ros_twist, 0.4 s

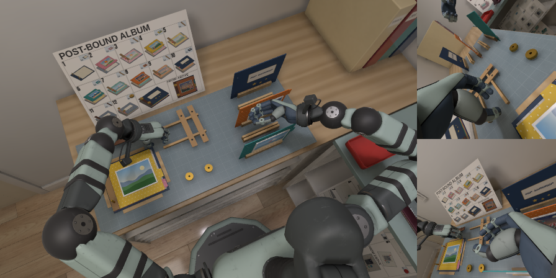R 416 -143 231, 2 98 -21, 89 -11 -44, 18, tips 13 24 104, 18 54 105, 3 55 106, -10 55 102. L 518 132 92, 2 -1 -100, 0 100 -1, 26, tips 12 -20 104, 20 -58 105, 6 -59 106, -8 -34 55. Base. Camera 154 119 952, 33 -15 -93, -40 -92 1

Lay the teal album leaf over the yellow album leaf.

right_twist: {linear: {x: -0.053, y: -0.230, z: 0.018}, angular: {x: 0.07, y: -0.68, z: 0.17}}
right_gripper: {position: 0.018}
right_thumb: {thumb_x: 0.000, thumb_y: 0.000, thumb_z: 0.000}
right_index: {index_x: 0.000, index_y: 0.000, index_z: 0.000}
right_middle: {middle_x: 0.000, middle_y: 0.000, middle_z: 0.000}
right_ring: {ring_x: 0.000, ring_y: 0.000, ring_z: 0.000}
left_twist: {linear: {x: 0.066, y: -0.212, z: -0.009}, angular: {x: 0.01, y: 0.06, z: -0.01}}
left_gripper: {position: 0.026}
left_thumb: {thumb_x: 0.000, thumb_y: 0.000, thumb_z: 0.000}
left_index: {index_x: 0.000, index_y: 0.000, index_z: 0.000}
left_middle: {middle_x: 0.000, middle_y: 0.000, middle_z: 0.000}
left_ring: {ring_x: 0.000, ring_y: 0.000, ring_z: 0.000}
cmd_vel: {linear: {x: 0.000, y: 0.000}, angular: {z: 0.000}}
